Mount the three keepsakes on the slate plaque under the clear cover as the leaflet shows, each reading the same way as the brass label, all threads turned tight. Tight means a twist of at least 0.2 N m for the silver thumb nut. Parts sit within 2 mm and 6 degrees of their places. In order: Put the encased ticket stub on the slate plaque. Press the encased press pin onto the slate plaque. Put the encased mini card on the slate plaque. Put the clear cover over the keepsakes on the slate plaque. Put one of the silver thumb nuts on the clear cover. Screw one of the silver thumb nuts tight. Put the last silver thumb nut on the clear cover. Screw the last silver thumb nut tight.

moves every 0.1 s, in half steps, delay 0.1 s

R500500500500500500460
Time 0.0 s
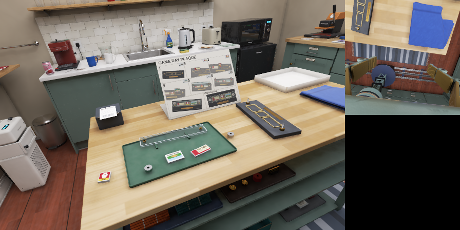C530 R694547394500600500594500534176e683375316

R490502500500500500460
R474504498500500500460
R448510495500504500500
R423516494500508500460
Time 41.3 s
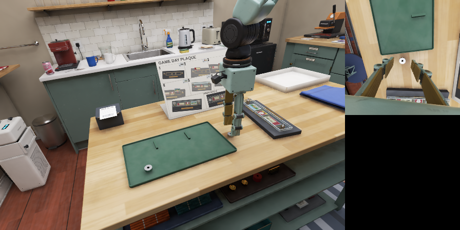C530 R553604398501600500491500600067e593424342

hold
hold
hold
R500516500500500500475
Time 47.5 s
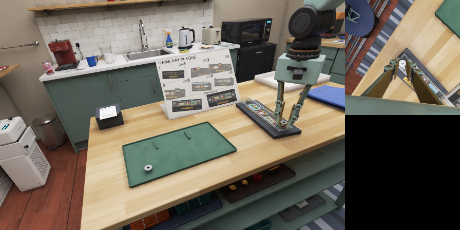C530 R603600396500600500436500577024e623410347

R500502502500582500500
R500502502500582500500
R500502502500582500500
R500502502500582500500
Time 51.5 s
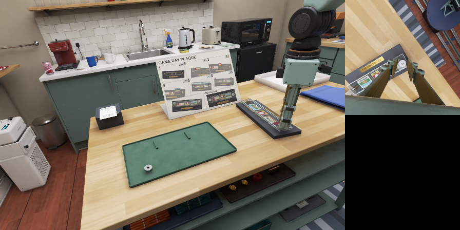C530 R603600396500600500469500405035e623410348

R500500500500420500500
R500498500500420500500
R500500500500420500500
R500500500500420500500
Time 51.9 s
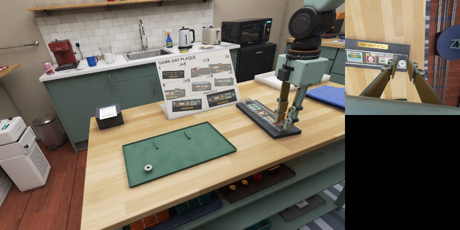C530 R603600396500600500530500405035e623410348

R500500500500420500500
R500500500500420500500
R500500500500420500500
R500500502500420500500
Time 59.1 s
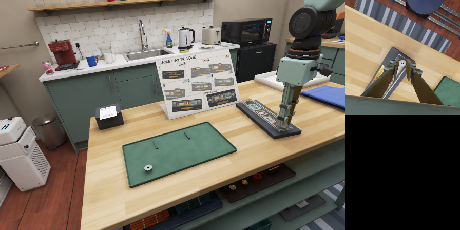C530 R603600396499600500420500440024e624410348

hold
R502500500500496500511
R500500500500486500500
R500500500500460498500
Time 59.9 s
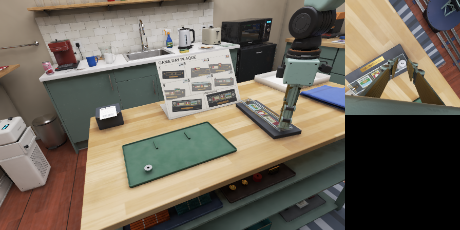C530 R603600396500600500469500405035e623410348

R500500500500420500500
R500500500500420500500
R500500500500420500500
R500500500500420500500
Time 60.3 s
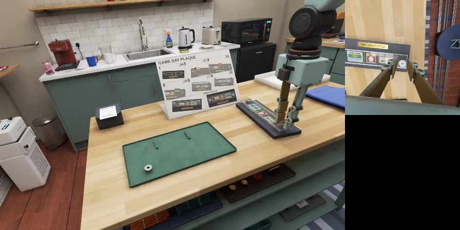C530 R603600396500600500531500405035e624410348

R500500500500420500500
R500500500500420500500
R500500500500420500500
R500500500500420500500
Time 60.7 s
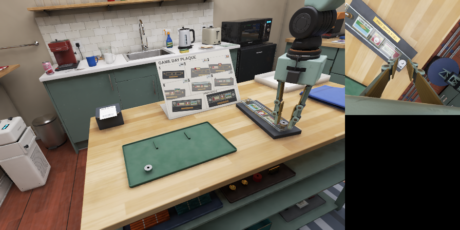C530 R603600396500600500581500441035e624410348

R500500500500420500500
R500500500500420498500
R500500500500422498500
R500500500500422500500
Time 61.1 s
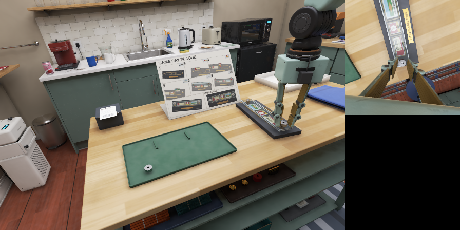C530 R603600396500600500600500499035e623410347

R500500500500420500500
R500500500500420500500
R500500500500420500500
R500500500500420500500
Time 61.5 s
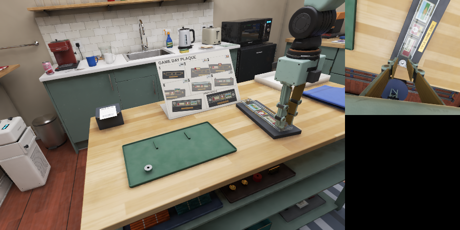C530 R603600396500600500582500557035e623410348

R500500500500420500500
R500500500500420500500
R500500500500420500500
R500500500500420500500
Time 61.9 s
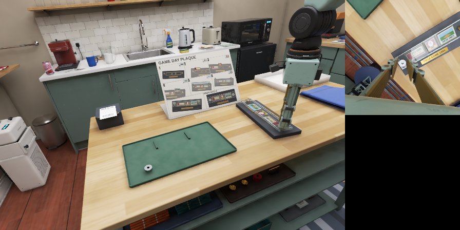C530 R603600396500600500533500595035e624410348

R500500500500420500500
R500500500500420500500
R500500500500420500500
R500500500500420500500
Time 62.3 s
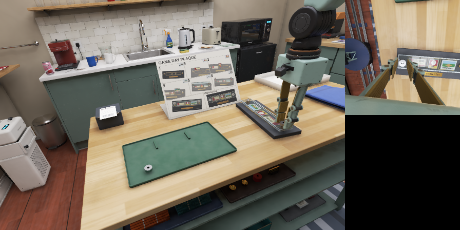C530 R603600396500600500471500596035e624410348

R500500500500422500500
R500500500500422500500
R500500500500420500500
R500500500500420500500
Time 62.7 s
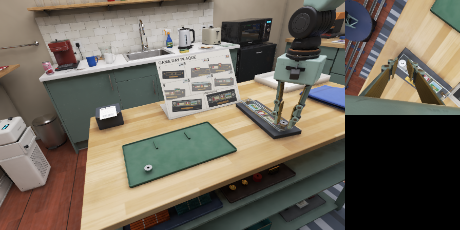C530 R603600396500600500421500561035e623410348

R500500500500420500500
R500500500500420500500
R500500500500426500500
R500500500500454500500
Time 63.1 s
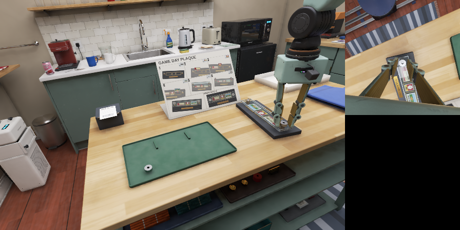C530 R603600396500600500400500505035e623410348

hold
hold
hold
R500500500500504500480
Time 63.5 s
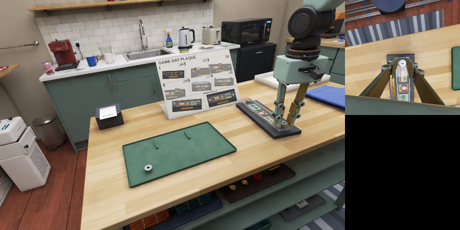C530 R603600396500600500400500498035e623410348

R500500500500514500500
R500500500500540500500
R500500500500568500500
R502500500500580500500
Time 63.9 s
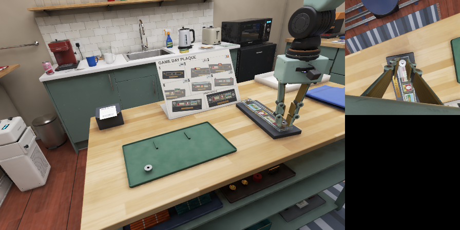C530 R603600396500600500404500528024e623410348

R500500500500580500500
R500500500500580500500
R500500500500580500500
R500500500500580500500
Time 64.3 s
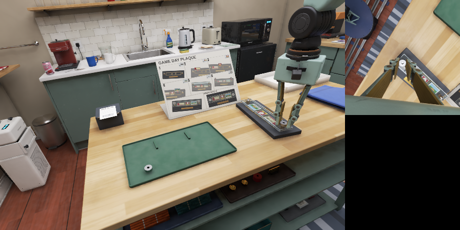C530 R603600396500600500438500579024e624410348

R500500500500580500500
R500500500500580500500
R500500500500580500500
R500500500500580500500
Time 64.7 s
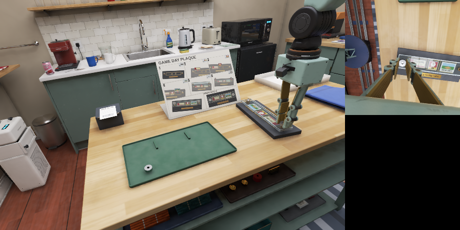C530 R603600396500600500496500600024e623410348

R500500500500580500500
R500500500500580500500
R500500500500580500500
R500500500500580500500
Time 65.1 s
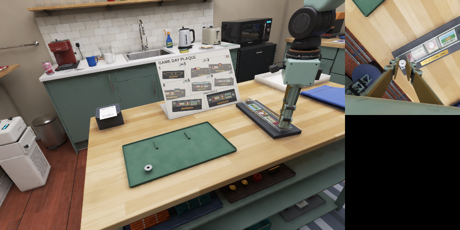C530 R603600396500600500555500583024e623410348

R500500500500580500500
R500500500500580500500
R502500500500580500500
R500500500500580500500
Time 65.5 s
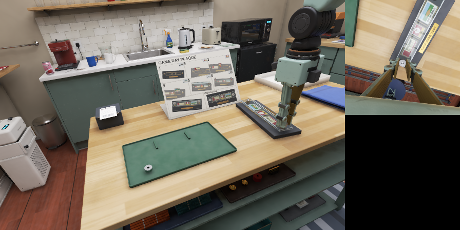C530 R603600396500600500594500535024e623410348

R500500500500580500500
R500500500500580500500
R502500500500580500500
R502500500500580500500
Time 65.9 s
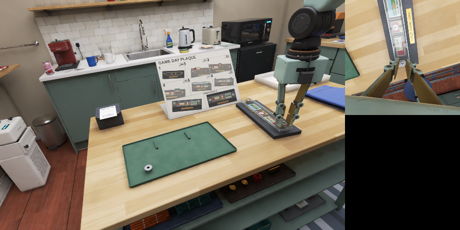C530 R603600396500600500597500474024e623410348

R502500500500580500500
R500500500500580500500
R500500500500580500500
R502500500500580500500
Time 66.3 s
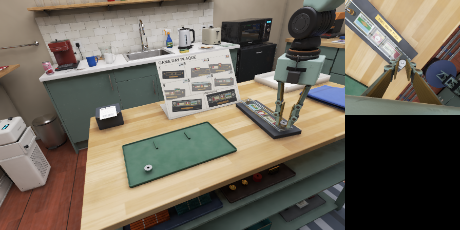C530 R603600396500600500563500422024e623410348

R502500500500580500500
R502500500500580500500
R502500500500580500500
R502500500500580500500
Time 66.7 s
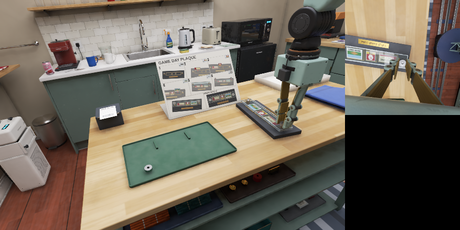C530 R603600396500600500506500400024e623410348

R502500500500580500500
R502500500500580500500
R502500500500580500500
R502500500500580500500
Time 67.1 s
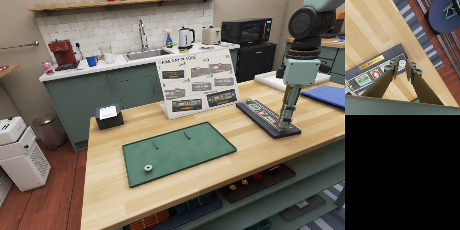C530 R603600396500600500446500416024e624410348

R502500500500574500500
R502500500500546500500
hold
R500500500500502500500
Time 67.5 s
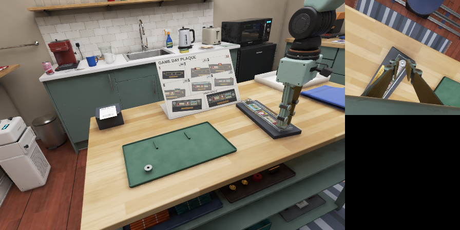C530 R603600396500600500420500440024e624410348

hold
hold
R502500500500494500511
R502500500500486500500
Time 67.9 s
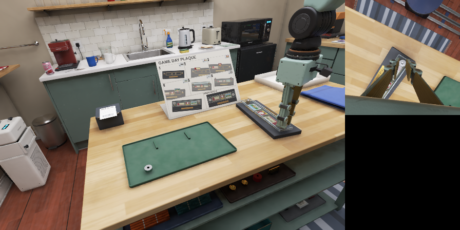C530 R603600396500600500421500439024e623410348

R502500500500460500500
R500500500500432500500
R500500500500420500500
R500500500500420500500
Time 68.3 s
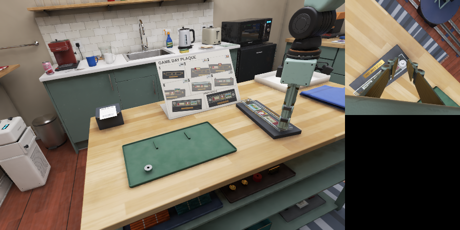C530 R603600396500600500455500411035e624410348

R500500500500420500500
R500500500500420500500
R500500500500420500500
R500500500500420500500
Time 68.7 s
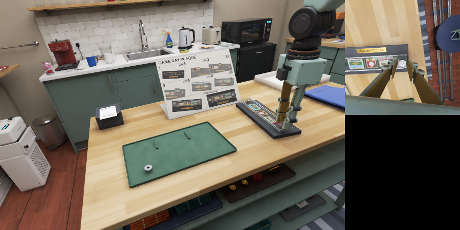C530 R603600396500600500515500401035e624410348

R500500500500420500500
R500500500500420500500
R500500500500420500500
R500500500500420500500
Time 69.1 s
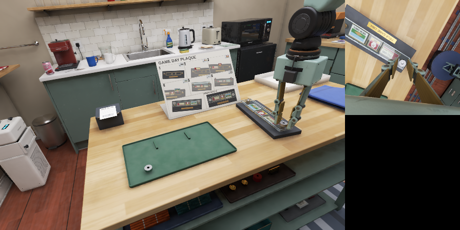C530 R603600396500600500570500429035e623410348

R500498500500420500500
R500498500500420500500
R500500500500420500500
R500502500500422500500
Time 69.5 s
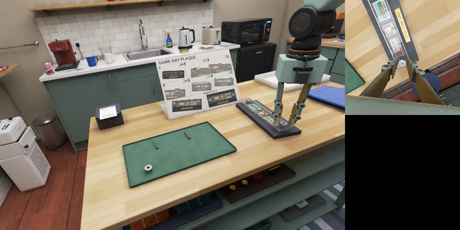C530 R603600396500600500599500484035e624410348

R500500500500420500500
R500500500500420500500
R500500500500420500500
R500500500500420500500
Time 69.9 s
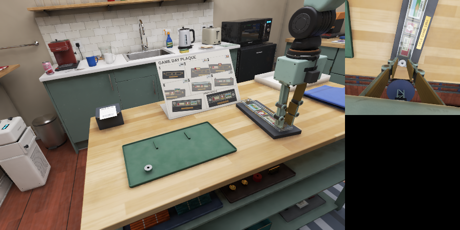C530 R603600396500600500590500544035e624410348

R500500500500420500500
R500500500500420500500
R500500500500420500500
R500500500500420500500
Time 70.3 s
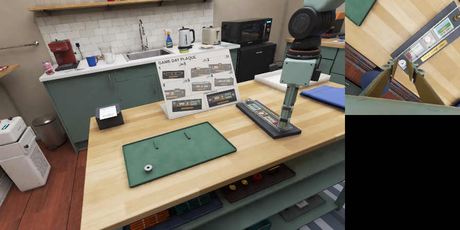C530 R603600396500600500547500588035e623410348

R500500500500420500500
R500500500500422500500
R500500500500422500500
R500500500500420500500
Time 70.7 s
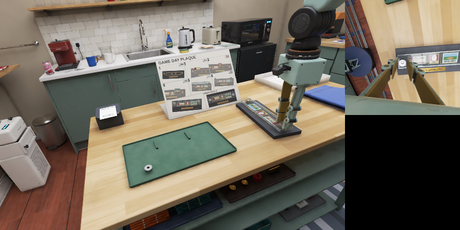C530 R603600396500600500487500599035e623410348

R500500500500420500500
R500500500500420500500
R500500500500420500500
R500500500500420500500
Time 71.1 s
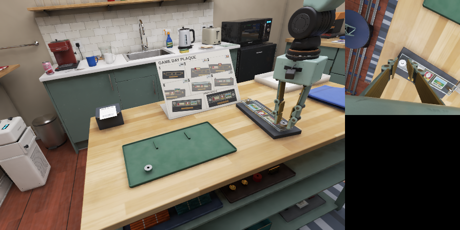C530 R603600396500600500431500573035e623411348

R500500498500420500500
R500500500500420500500
R500500500500420500500
R500500500500426500500
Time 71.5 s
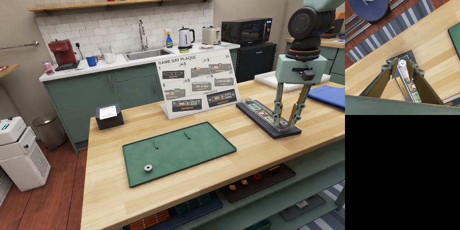C530 R603600396500600500402500518035e623410348

R500500500500456500500
R500500500500486500500
hold
hold
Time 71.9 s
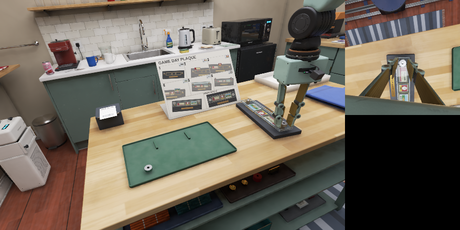C530 R603600396500600500400500498035e623410348

R500500500500504500480
R500500500500514500500
R500500500500540500500
R500500500500568500500
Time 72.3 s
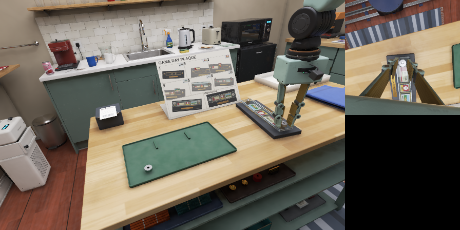C530 R603600396500600500401500513025e623410348

R500500500500580500500
R500500500500580500500
R500500500500580500500
R500500500500580500500
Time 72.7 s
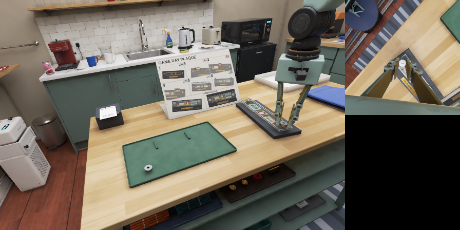C530 R603600396500600500427500568024e623410348

R500500500500580500500
R500500500500580500500
R500500500500580500500
R500500500500580500500
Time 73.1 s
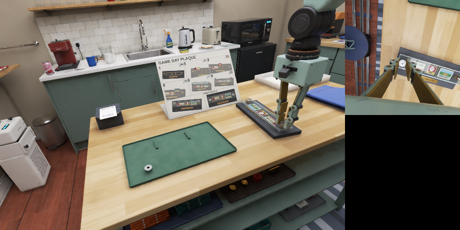C530 R603600396500600500481500598024e623410348

R500500500500580500500
R500500500500580500500
R500500500500580500500
R500500500500580500500
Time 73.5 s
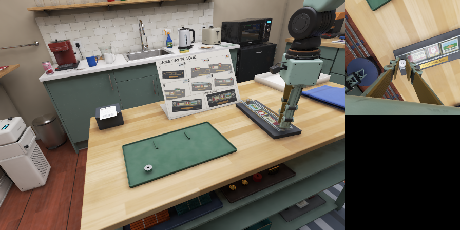C530 R603600396500600500542500591024e623411348

R500500500500580500500
R500500500500580500500
R500500500500580500500
R500500500500580500500
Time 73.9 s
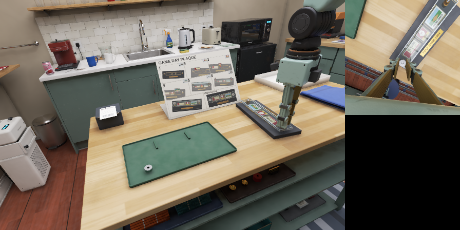C530 R603600396500600500587500550024e623411348

R500500500500580500500
R500500500500580500500
R500500500500580500500
R500500500500580500500
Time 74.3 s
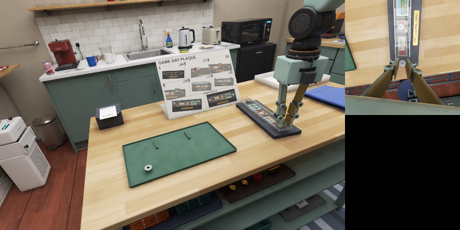C530 R603601396500600500599500489024e623410348

R500500500500580500500
R500500500500580500500
R500500500500580500500
R500500500500580500500
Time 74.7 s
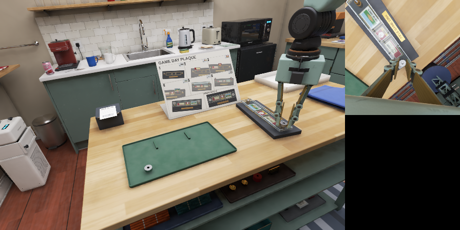C530 R603601396500600500574500433024e623410348

R500500500500580500500
R500500500500580500500
R500500500500580500500
R500500500500580500500
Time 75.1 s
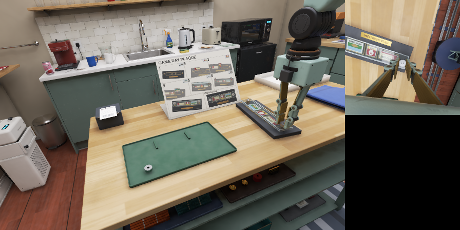C530 R603601396500600500521500402024e623410348

R500500500500580500500
R500500500500580500500
R500500500500580500500
R500500500500580500500
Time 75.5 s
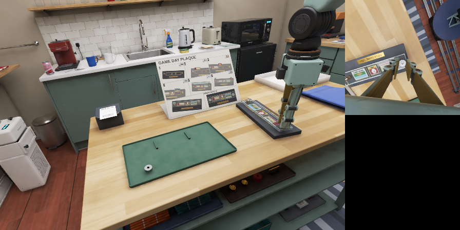C530 R603601396500600500460500408024e623411348

R500500500500580500500
R500500500500574500500
R500500500500546500500
hold
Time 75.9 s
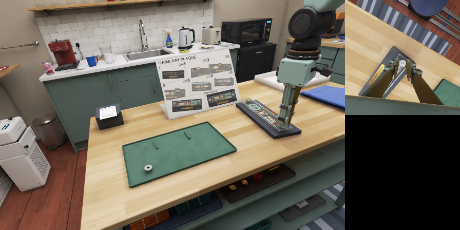C530 R603601396500600500420500440024e623411348

hold
hold
R500500500500496500511
R500500500500488500500
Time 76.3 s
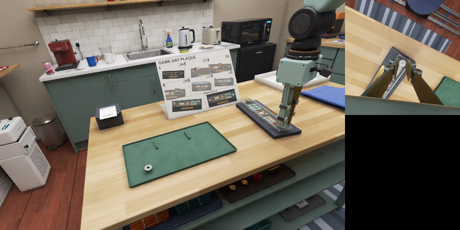C530 R603601396500600500421500439024e623411348

R500500500500460500500
R500500500500434500500
R500500500500424500500
R500500500500422500500
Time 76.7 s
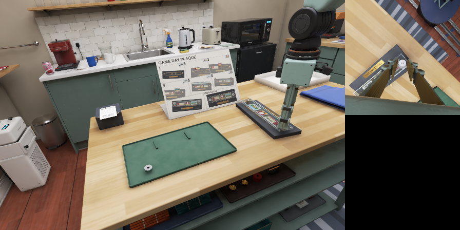C530 R603601396500600500453500412035e623411348

R500500500500422500500
R500500500500422500500
R500500500500422500500
R500500500500422500500
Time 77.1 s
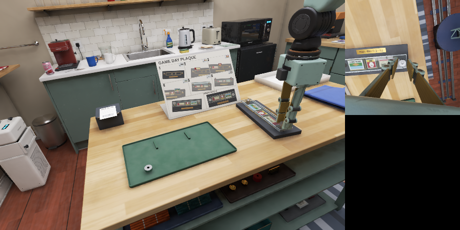C530 R603601396500600500512500401035e623411348

R500500500500422500500
R500500500500422500500
R500500500500422500500
R500500500500422500500
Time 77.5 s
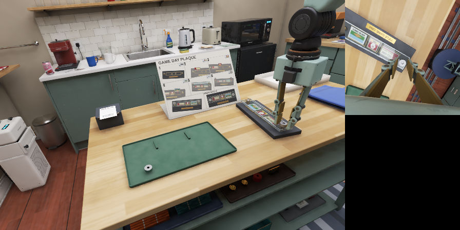C530 R603601396500600500567500426035e623410348

R500500500500424500500
R500500500500424500500
R502500500500422500500
R502500500500422500500
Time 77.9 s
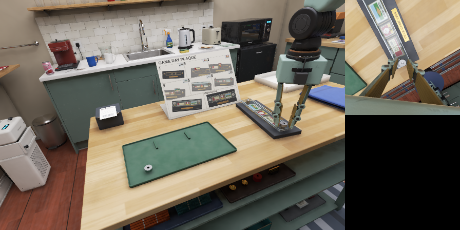C530 R603601396500600500597500477035e623410348

R500500500500422500500
R498500500500422500500
R500500500500422500500
R500500500500422500500
